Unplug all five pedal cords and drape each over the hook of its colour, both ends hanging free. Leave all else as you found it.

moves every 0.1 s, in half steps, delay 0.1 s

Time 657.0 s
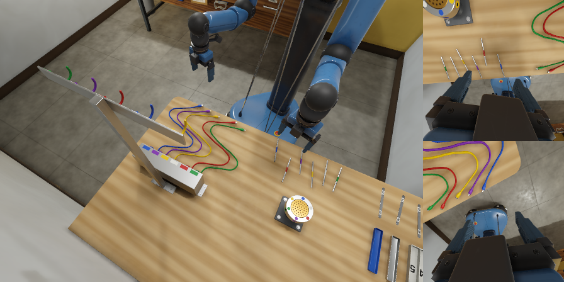C561 R485667430500600500430500571094e534629490 L568662338500600500430500571094e608626404

hold
B502500501
B506501504
B512502508
B518502512
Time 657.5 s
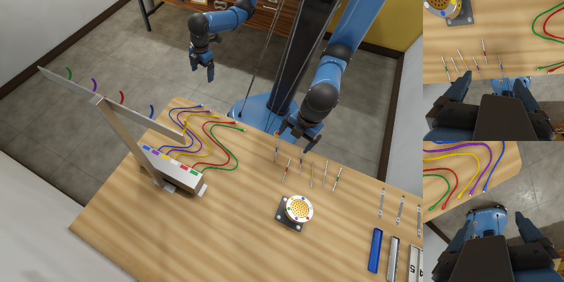C561 R485667428500600500429500571094e533629489 L568662337500600500429500571094e607626403

B523503516
B527504519
B531505520
B533505522
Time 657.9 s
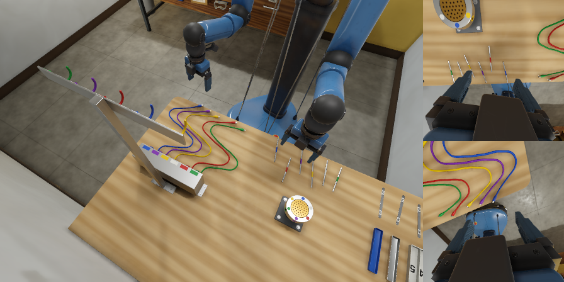C561 R481667413500600500426500567094e527629478 L569662327500600500426500567094e605626396

B533505523
B532505522
B531504521
B528504519
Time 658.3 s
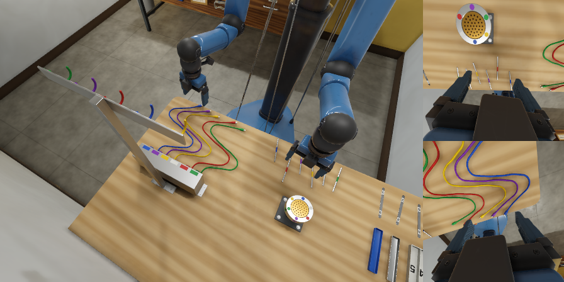C561 R478667393500600500421500562094e519629461 L571662313500600500421500562094e603626384

B525504517
B520503514
B514502510
B508501506
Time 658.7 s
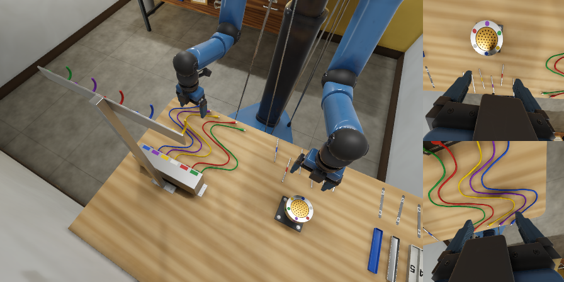C561 R476667379500600500418500558094e514629448 L573662303500600500418500558094e602626375

hold
hold
hold
hold
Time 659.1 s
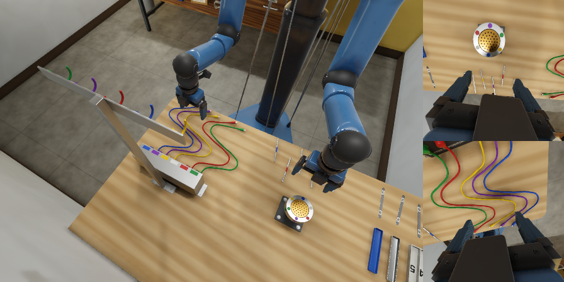C561 R476667377500600500418500557094e513629445 L574662302500600500418500557094e601626374

hold
R497500493495500503460 L497486505496506507500
R496498491490498506460 L494470515490514516500
R496496491488498507460 L493458521487518522500
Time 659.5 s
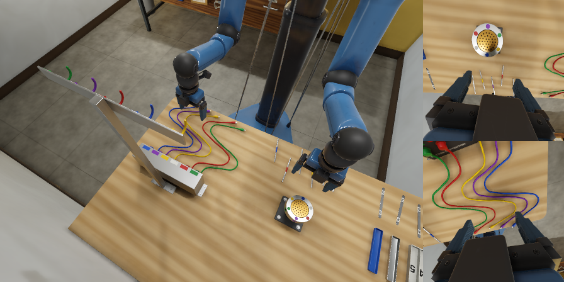C561 R476667376498600497418500557094e513630446 L573660303496600498420498560094e602627375

R496496489486498509500 L490452524486520525500
R495496485483498510500 L490450526486522525500
R492498480481498512460 L490452524486522525500
R491496477478498513469 L489452522486522525500
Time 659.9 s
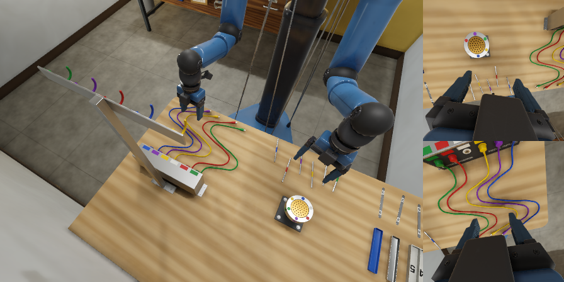C561 R475666373491599486417501556060e515631449 L571649308476597489432492573094e606629382

R492496480478498513500 L489452522486522525500
R492496480478496513500 L490450526486522525500
R492496482478496513500 L492450527486522525500
R490496479478498513500 L492450527486522525500
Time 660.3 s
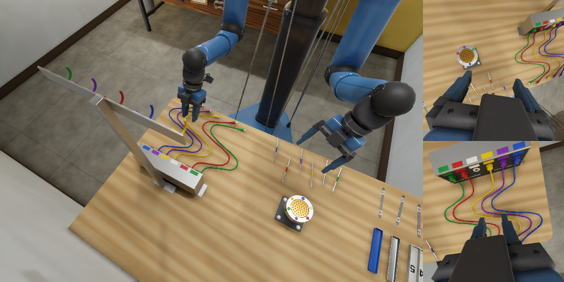C561 R473666369482594470416501554036e518632454 L569639314456588484447489584094e609631387

R492496480480498514500 L490450526485522527500
R492496480480498514500 L490450526485522527500
R492496480478498513500 L490448526486522525500
R491496477479498511500 L490448526486522525500
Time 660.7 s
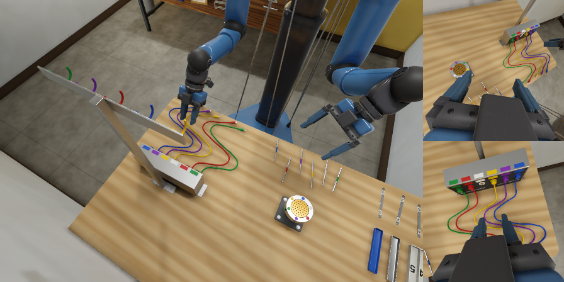C561 R471665364473586456415500552036e521633459 L567627320437576484464490593094e612632391

R492496480479496511500 L491448529486522525500
R492496482481498512500 L491448529486522525500
R493498486485498511500 L492448527486520525500
R496498489488498507500 L494454525486518523500
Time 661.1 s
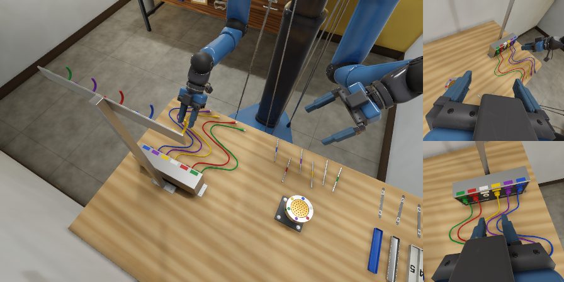C561 R469664360467576444414500551036e523633463 L565616326421560488482495598094e613632393

R496498491490498506500 L495462521489516520500
R497498493493500504500 L497478512495510511500
R500498498498500501500
hold
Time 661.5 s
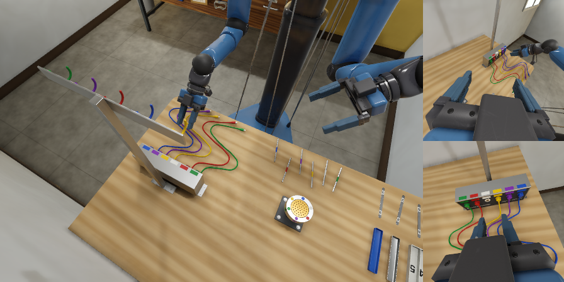C561 R469664358465571439413500550036e524633465 L564609329414550492491500600094e614632394

hold
R503516488
R506534473
R512554456
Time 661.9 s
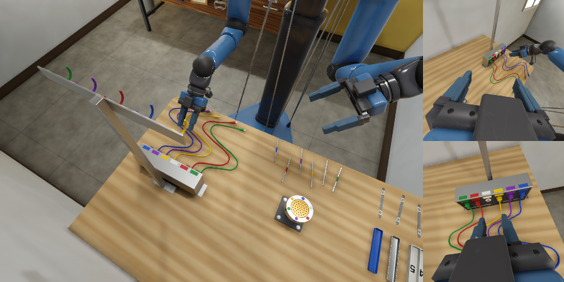C561 R469666356465571439413500550036e524633465 L564609329414550493491500600094e614632394

R515566444
R518574441500498500500
R518574439
R516568442
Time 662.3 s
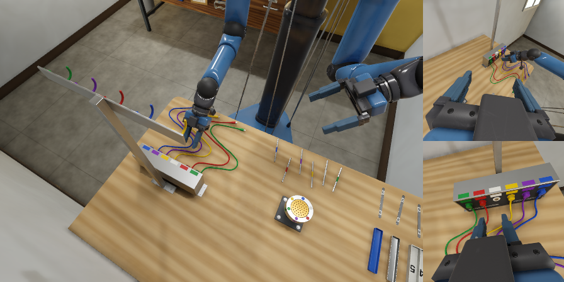C561 R472681344465571439413500549036e521632456 L564609329414550493491500600094e614632394

R511558445
R497538450
R485516458
R483504469
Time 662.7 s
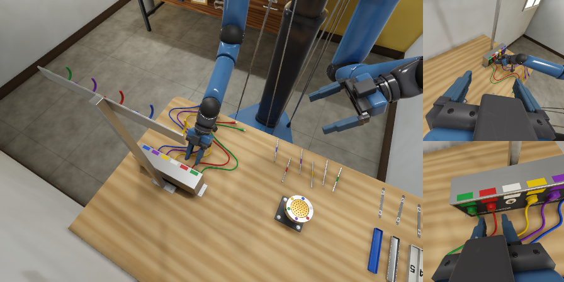C561 R473692332465571438413500549036e518629443 L564609329414550493491500600094e614632394

R489500479
R493500488
R495500495
R499498498
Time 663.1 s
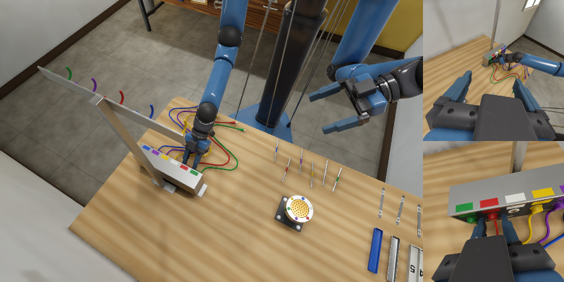C561 R471693328465571438413500549036e515627436 L564609329414550493491500600094e614632394

hold
hold
hold
R500500500500498500464
hold
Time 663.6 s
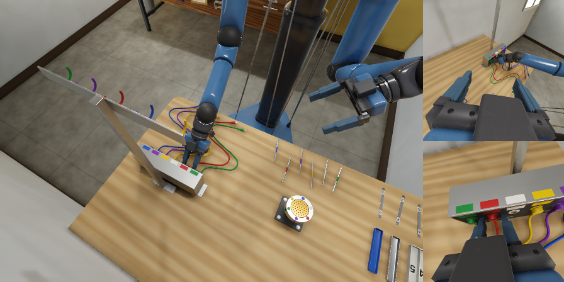C561 R471692327465571438413500549036e515627436 L564609329414550493491500600094e614632394

R500500500500500500500
hold
hold
hold
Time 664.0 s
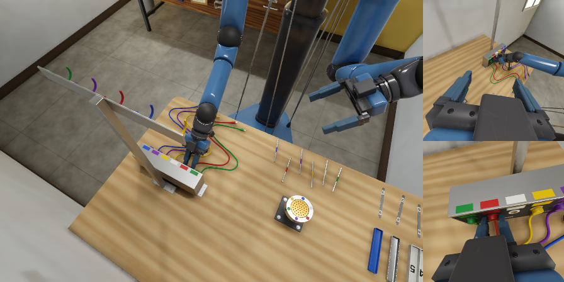C561 R470693327466571438413500549020e515627436 L564609329414550493491500600094e614632394

hold
hold
R504498507 L500500500
R510498517
R520498536
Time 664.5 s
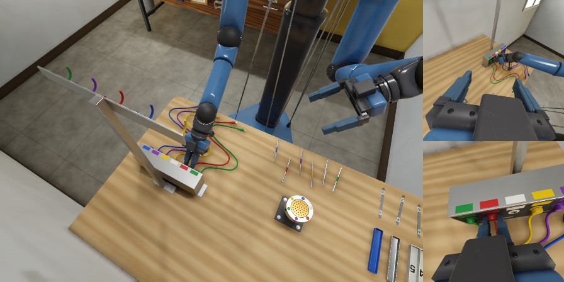C561 R470693328466571438413500549018e515627436 L564609329414550493491500600094e614632394

R532498557
R538484566
R532458557
R517432531
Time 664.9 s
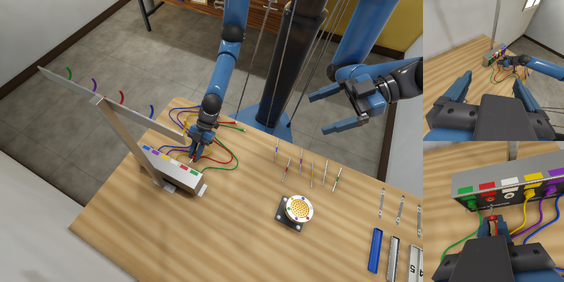C561 R476690338466571438413500549018e519631447 L564609329414550493491500600094e614632394

R502414509500500500500
R492402498498500500500
R488398499498500501500
R487396501495500503500
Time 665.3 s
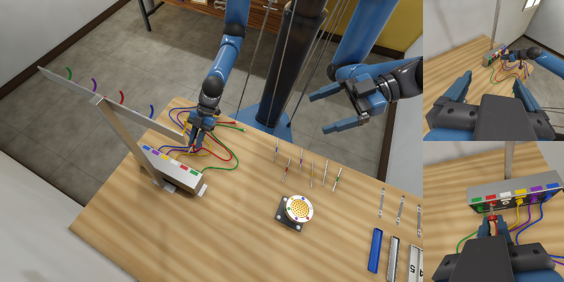C561 R477671341466570438413500548018e521632454 L564609329414550493491500600094e614632394

R485394503495500503500
R485396503495500503500
R485396501495500503500
R484398498495500503500
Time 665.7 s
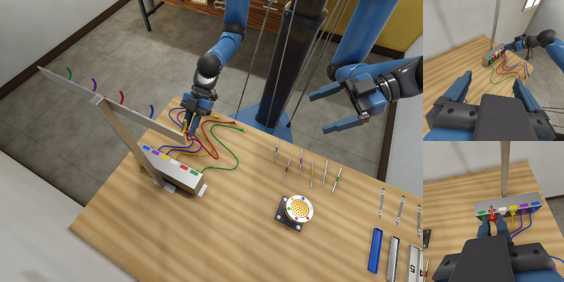C561 R474648341464567435412500548018e520632452 L564609330414550493491500600094e614632394

R484400500495500503500
R485398501495502503500
R485396503495502503500
R485396501495500503500
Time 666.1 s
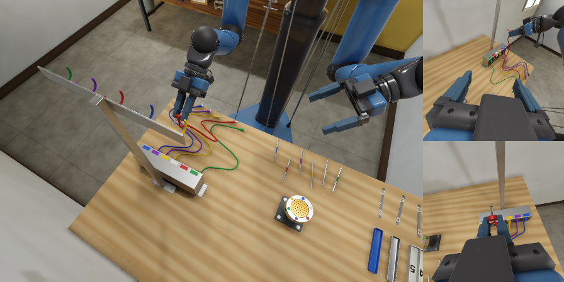C561 R470625342462564433413500549018e517630446 L564609329414550493491500600094e614632394

R485398501495500503500
R484400496495500503500
R481400492495500503500
R481400483495500503500
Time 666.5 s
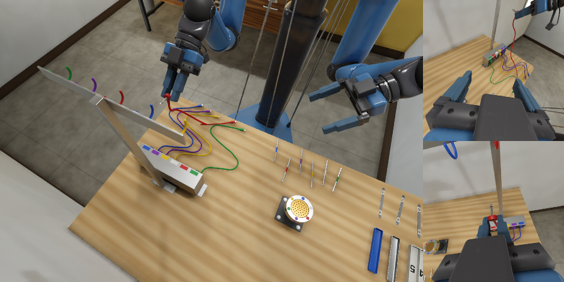C561 R467603341461560430413500549018e512626435 L564609329414550493491500600094e614632394

R479402477496500501500
R477404468496500501500
R476408464495500503500
R480424464
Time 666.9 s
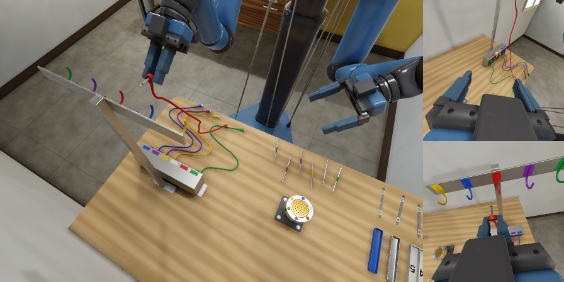C561 R462581335460558428413500549018e504616419 L564609329414550493491500600094e614632394

R484444472498500501500
R490466483498500501500
R496486493
hold
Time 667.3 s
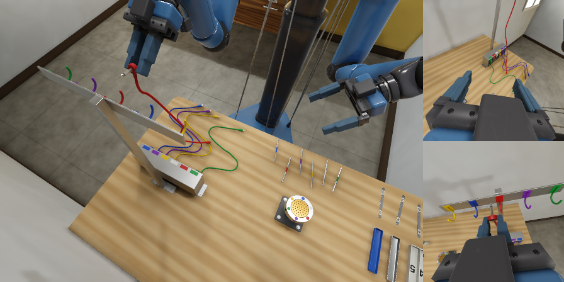C561 R459571330460556428413500549018e499607410 L564609329414550493491500600094e614632394

hold
hold
hold
R490500481
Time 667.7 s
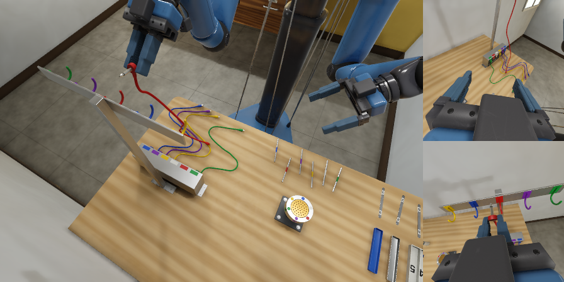C561 R459571330460556428413500549018e499607410 L564609329414550493491500600094e614632394

R476498462
R465498455499502498500
R458498461497504495500
R451500489494508490500
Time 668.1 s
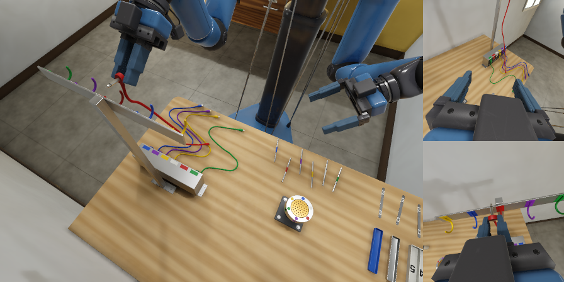C561 R453571322460556428413501550018e497603407 L564609329414550493491500600094e614632394

R447498516491512486500
R448498531490512483500
R449498535490512483500
R452502538489514485500
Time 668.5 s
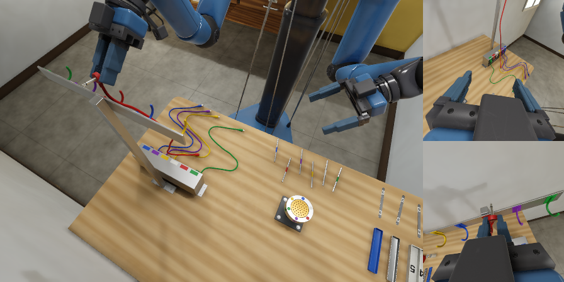C561 R442571325460556427418514556018e491602408 L564609329414550493491500600094e614632394

R459508544489514485500
R468518558486516482500
R474528574480518479500
R479542581480518479500
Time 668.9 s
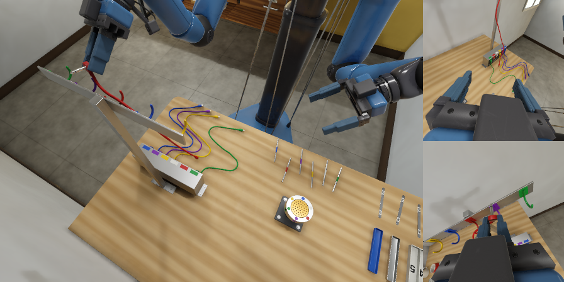C561 R434574336459554426428531562018e487605415 L564609329414550493491500600094e614632394

R479554581483518477500
R480564575483518477500
R481572572485516478500
R482578568485516476500
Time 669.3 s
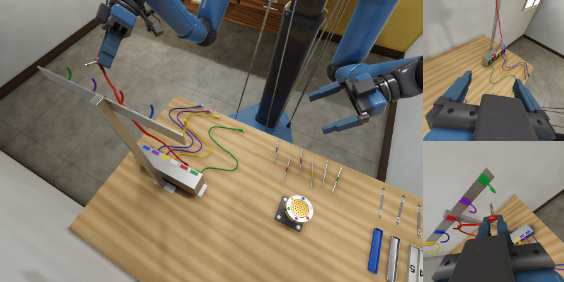C561 R430586354458550424444551565018e490617431 L564609329414550493491500600094e614632394

R484582560485516476500
R492592543486518474500
R500600527488518473500
R507604504492518473500
